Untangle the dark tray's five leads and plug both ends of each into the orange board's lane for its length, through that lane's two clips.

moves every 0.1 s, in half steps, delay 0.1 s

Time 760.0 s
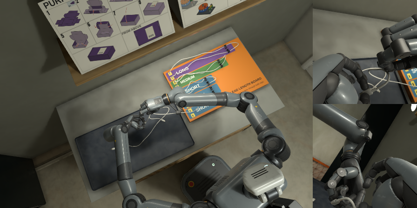C572 R465827346437572470429432485013t517526608i526567609m506544575r487540567e601809356 L464837333585552495525450417000t518465608i525445609m506455563r486457556e462789232

R422504492493502494500 L426500484
R424504492493502496500e420484467 L426500484e505492538
R428502491493504496500 L429500485
R438500493495504497500 L441498488t501494497i500504498
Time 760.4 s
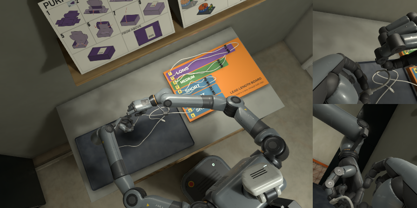C572 R448828344440573467426434489013t517526608i526567609m506544575r487540567e584807349 L448837330586551495525450417000t518465608i525445609m506455563r486457556e463789238

R450502494497502497500 L455498491t501495497
R472502495 L475500494
L492500498t501495497
hold
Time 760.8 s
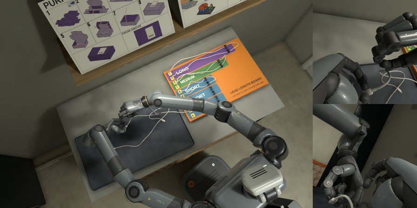C572 R439828343441573466425435492013t517526608i526567609m506544575r487540567e571804342 L439837328586551495525450417000t518466608i525445609m506455563r486457556e466788247

hold
hold
R500500500
hold
